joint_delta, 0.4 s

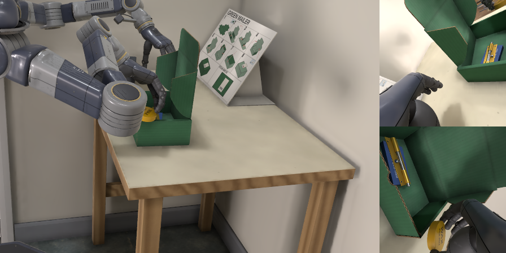R joints 34 77 -78 124 37 -115 50, 432 -163 913, 9 -46 -88, 98 18 0, 46, tips 15 17 124, 21 80 126, 4 76 125, -13 72 122, -28 74 109. L joints 51 80 -74 78 102 -66 -36, 576 191 914, 7 -12 -99, -54 83 -14, 96, tips 15 12 123, 21 -104 125, 4 -106 125, -13 -107 122, -28 -104 102. Torso joints 467. Base. Camera 86 -1296 1389, 36 84 -40, 93 -35 9

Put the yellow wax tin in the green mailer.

R348648388341603572629485t501520496i499484498m501496499 L501501501501500499501500t500500500i500498499m500500500r500500500l499499499 T499 B500500500
